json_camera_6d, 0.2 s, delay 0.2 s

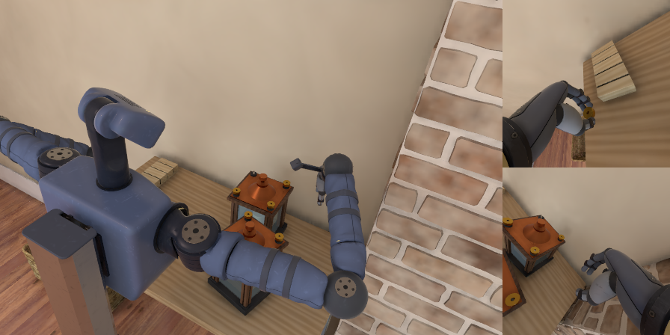R 204 80 1222, -6 76 65, 19 -63 75, 37, tips 15 21 125, 23 72 125, 6 73 125, -10 40 66, -21 39 59. L -529 50 1670, -6 76 65, -24 62 -75, 18, tips 15 -28 124, 24 -62 126, 7 -62 125, -10 -43 56, -21 -39 53. Base. Camera 1994, 7 -79 -61
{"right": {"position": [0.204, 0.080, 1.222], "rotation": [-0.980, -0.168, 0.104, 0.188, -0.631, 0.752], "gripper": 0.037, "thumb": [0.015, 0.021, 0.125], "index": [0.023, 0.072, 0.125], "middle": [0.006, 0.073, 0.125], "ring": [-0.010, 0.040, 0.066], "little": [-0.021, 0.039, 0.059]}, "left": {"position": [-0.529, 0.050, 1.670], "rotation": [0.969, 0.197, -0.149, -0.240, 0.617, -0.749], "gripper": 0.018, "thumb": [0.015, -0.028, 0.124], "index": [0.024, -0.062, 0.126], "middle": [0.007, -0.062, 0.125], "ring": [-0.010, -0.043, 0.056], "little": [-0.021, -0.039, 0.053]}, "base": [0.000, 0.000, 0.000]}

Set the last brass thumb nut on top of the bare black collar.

{"right": {"position": [0.205, 0.081, 1.222], "rotation": [-0.980, -0.168, 0.103, 0.188, -0.631, 0.752], "gripper": 0.037, "thumb": [0.015, 0.020, 0.125], "index": [0.023, 0.073, 0.125], "middle": [0.006, 0.073, 0.125], "ring": [-0.010, 0.040, 0.066], "little": [-0.021, 0.039, 0.059]}, "left": {"position": [-0.467, 0.040, 1.649], "rotation": [0.971, 0.193, -0.142, -0.233, 0.629, -0.742], "gripper": 0.004, "thumb": [0.017, -0.047, 0.118], "index": [0.022, -0.052, 0.123], "middle": [0.006, -0.054, 0.122], "ring": [-0.010, -0.043, 0.056], "little": [-0.020, -0.039, 0.053]}, "base": [0.000, 0.000, 0.000]}
